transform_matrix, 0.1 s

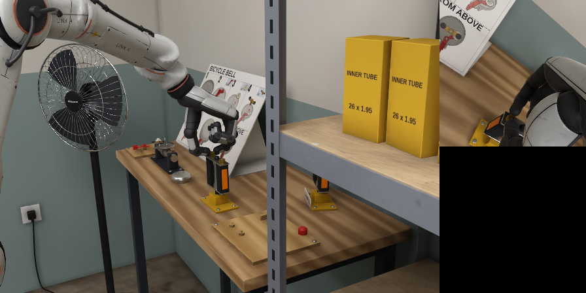R 736 118 119, 0 0 -100, 91 -42 0, 1, tips 24 49 154, 26 80 157, 9 63 94, -14 59 84, -31 58 76. Camera -137 -647 506, 73 62 -30, 64 -77 -4
matrix: 0.420 0.908 0.001 0.736 0.908 -0.420 0.000 0.118 0.001 0.001 -1.000 0.119; gripper: 0.001; thumb: 0.024 0.049 0.154; index: 0.026 0.080 0.157; middle: 0.009 0.063 0.094; ring: -0.014 0.059 0.084; little: -0.031 0.058 0.076

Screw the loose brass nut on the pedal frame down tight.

matrix: 0.419 0.908 0.002 0.735 0.908 -0.419 0.000 0.118 0.001 0.002 -1.000 0.119; gripper: 0.007; thumb: 0.023 0.044 0.154; index: 0.027 0.085 0.157; middle: 0.009 0.063 0.098; ring: -0.014 0.058 0.088; little: -0.031 0.057 0.079
